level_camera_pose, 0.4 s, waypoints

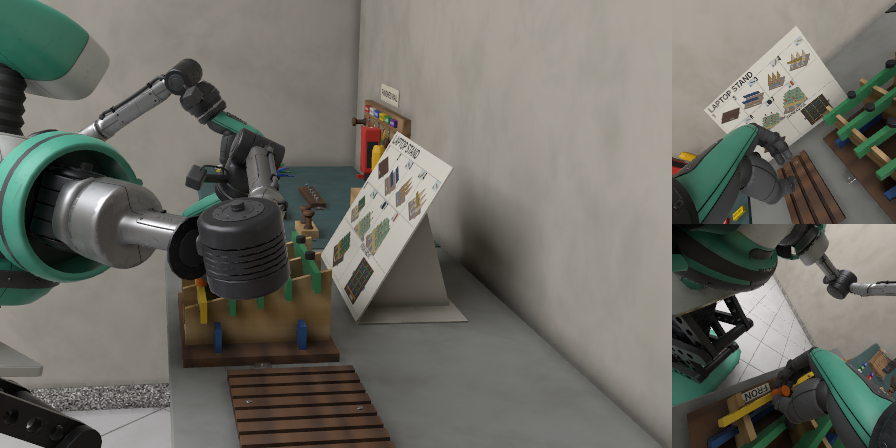R -194 421 1437, 1 100 0, -76 0 65, 8, tips 15 36 124, 24 56 125, 6 60 125, -10 43 56, -22 42 51. L -152 343 1734, 4 100 -2, -99 4 -10, 23, tips 15 -28 125, 24 -66 125, 7 -66 125, -10 -40 66, -21 -39 60. Base. Camera 531, 1 23 97, 100 -3 0
R452605609501600500424500565008t500500500i500500500m500500500r500500500l500500500 L462586684504600498401504490023t500500500i500500500m500500500r500500500l500500500 B500500500

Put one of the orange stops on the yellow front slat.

R452605609501600500424500564011t500498500i500501500m500501500 L462586684504600498401504490022i500500501
